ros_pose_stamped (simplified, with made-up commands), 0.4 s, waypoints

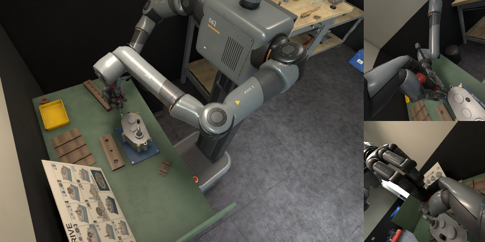R 466 -178 1084, -19 98 0, 98 19 0, 5, tips 17 36 124, 24 58 124, 6 57 124, -14 58 121. L 472 -201 1139, 0 1 -100, 27 96 1, 39, tips 17 -19 123, 26 -75 125, 6 -75 124, -13 -40 66. Base. Camera 698 392 1807, -42 -39 -82, -77 62 10
right_pose: {position: {x: 0.4656, y: -0.1782, z: 1.0836}, orientation: {x: -0.450, y: -0.545, z: -0.451, w: 0.545}}
right_gripper: {position: 0.0048}
right_thumb: {thumb_x: 0.0170, thumb_y: 0.0362, thumb_z: 0.1236}
right_index: {index_x: 0.0245, index_y: 0.0578, index_z: 0.1243}
right_middle: {middle_x: 0.0056, middle_y: 0.0573, middle_z: 0.1243}
right_ring: {ring_x: -0.0135, ring_y: 0.0576, ring_z: 0.1209}
left_pose: {position: {x: 0.4723, y: -0.2012, z: 1.1386}, orientation: {x: -0.136, y: -0.991, z: -0.007, w: 0.001}}
left_gripper: {position: 0.0392}
left_thumb: {thumb_x: 0.0168, thumb_y: -0.0192, thumb_z: 0.1232}
left_index: {index_x: 0.0261, index_y: -0.0746, index_z: 0.1245}
left_middle: {middle_x: 0.0056, middle_y: -0.0752, middle_z: 0.1241}
left_ring: {ring_x: -0.0131, ring_y: -0.0401, ring_z: 0.0662}
base: {forward: 0.0000, left: 0.0000, turn_left: 0.000}

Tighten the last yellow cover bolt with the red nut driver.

right_pose: {position: {x: 0.4648, y: -0.1766, z: 1.0845}, orientation: {x: -0.450, y: -0.545, z: -0.451, w: 0.544}}
right_thumb: {thumb_x: 0.0170, thumb_y: 0.0367, thumb_z: 0.1235}
right_index: {index_x: 0.0244, index_y: 0.0576, index_z: 0.1242}
right_ring: {ring_x: -0.0140, ring_y: 0.0576, ring_z: 0.1208}
left_pose: {position: {x: 0.4698, y: -0.2008, z: 1.1389}, orientation: {x: 0.292, y: -0.956, z: -0.001, w: 0.001}}
left_gripper: {position: 0.0404}
left_thumb: {thumb_x: 0.0165, thumb_y: -0.0186, thumb_z: 0.1232}
left_index: {index_x: 0.0260, index_y: -0.0753, index_z: 0.1245}
left_middle: {middle_x: 0.0056, middle_y: -0.0756, middle_z: 0.1242}
left_ring: {ring_x: -0.0132, ring_y: -0.0401, ring_z: 0.0665}
